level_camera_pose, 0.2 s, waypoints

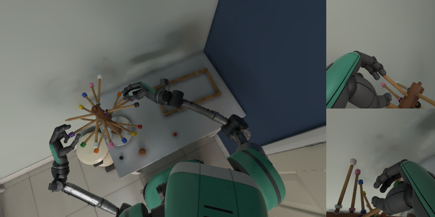R -170 763 336, -94 10 -31, -27 33 91, 14, tips 15 32 125, 24 61 126, 6 61 125, -10 41 66, -21 39 59. L -374 757 173, 69 -14 71, 68 49 -55, 35, tips 15 -21 124, 24 -72 125, 6 -72 125, -10 -40 65, -21 -39 59. Base. Camera 1079, -1 94 34, 100 1 0
R458691334406510469473533591014t500500500i500500500m500500500r500500500l500500500 L406689293569486571568549445035t500500500i500500500m500500500r500500500l500500500 B500500500

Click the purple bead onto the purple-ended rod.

R455691332m500501500 L410689296568485572568549446035t499499500l500500499
